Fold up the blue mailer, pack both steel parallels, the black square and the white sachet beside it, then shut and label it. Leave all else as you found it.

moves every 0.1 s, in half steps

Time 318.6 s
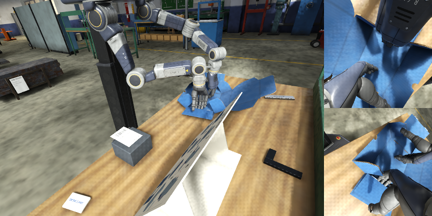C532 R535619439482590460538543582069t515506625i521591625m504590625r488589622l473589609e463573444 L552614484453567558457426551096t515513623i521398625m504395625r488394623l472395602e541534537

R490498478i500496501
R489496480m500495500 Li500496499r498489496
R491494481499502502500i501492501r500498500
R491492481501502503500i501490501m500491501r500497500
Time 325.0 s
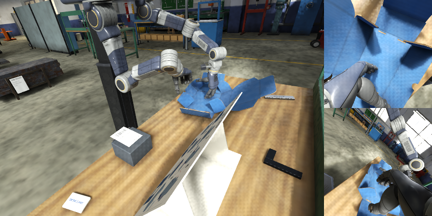C532 R516589445509598519542479588066t515506625i521588626m504587626r487588621l473589609e448578447 L552614484453567557458426552096t515512623i521395625m504395625r488393621l472395602e541534538

Rt500490500i496512500m500472484r501474491l502484502
Rt500485499i495514499m501460462r502456469l505460490 Lm501474492
Rt500486498i496512497m502471456r502463454l506454464 Li500484492
Ri498506498m502487469r501482462l503472452
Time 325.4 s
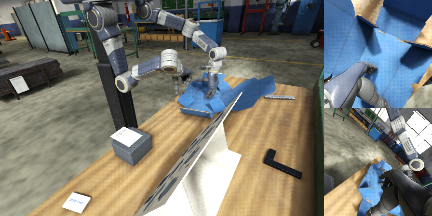C532 R516589445509598519542479588069t515490623i515604624m506545582r489541581l479538585e448578447 L552614484453567557457426552096t515512623i521395624m504394625r488394621l472395602e541534538

Rr501496481l500495464
Rm500499496l499502484
Rm500500498r501500498l500502496
Rr500501496l501501498
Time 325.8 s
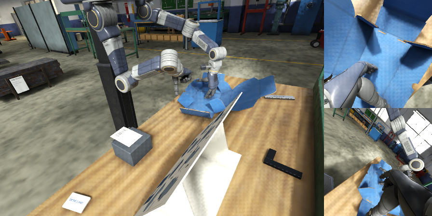C532 R516589445509598519542479588072t515488623i515606624m506544575r490540570l479539561e448578447 L552614484453567557457426552096t515512623i521395624m504394625r488394621l472395602e541534538

hold
R502502505t500513502i500493502l500500499 Li499484492
R502506516t501516500i500488502r500500499
R503508523t500515497i500487501
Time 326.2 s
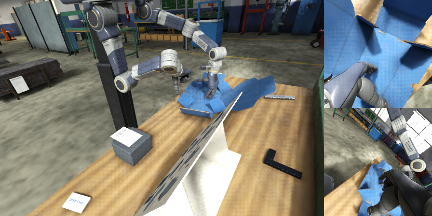C532 R516589447509598519542479588053t515502624i515596626m506544574r490540567l479539560e447578447 L552614484453567557457426552096t515512623i521395624m504394625r488394621l472395602e541534538

R504508526t500511490i500488494 Li499483492
R504508526t501512484i500489489
R502510525t501510486i501489483
R504510526t501513492i501490488
